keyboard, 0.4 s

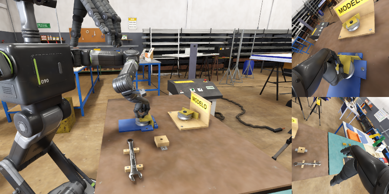R -115 -9 372, 0 100 0, 94 0 -34, 96, tips 15 -12 123, 21 106 124, 4 106 125, -13 107 122, -28 104 102. L -21 355 730, 1 100 0, -65 0 -76, 4, tips 18 -33 106, 18 -60 108, 7 -43 71, -10 -40 63, -21 -39 57. Base. Camera 394, 0 32 95, 100 1 0

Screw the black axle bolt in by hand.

L> d1 e28 x4 thumb 1 -4 -2 index 1 4 -2 middle 0 0 -3 ring 0 -1 -1 little -1 -2 -2
